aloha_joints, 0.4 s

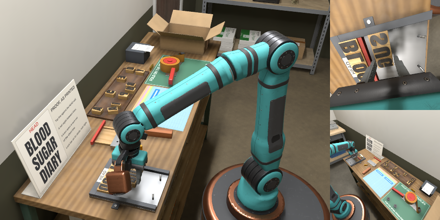R joints -15 2 111 0 67 -51, 635 154 36, 0 0 -100, -92 40 0, 48. Camera 662 1046 942, -13 -81 -57, -99 14 2
[-0.263, 0.038, 1.929, -0.005, 1.169, -0.895, 0.44]

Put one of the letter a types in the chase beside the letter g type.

[-0.264, 0.032, 1.913, -0.006, 1.192, -0.894, 0.44]
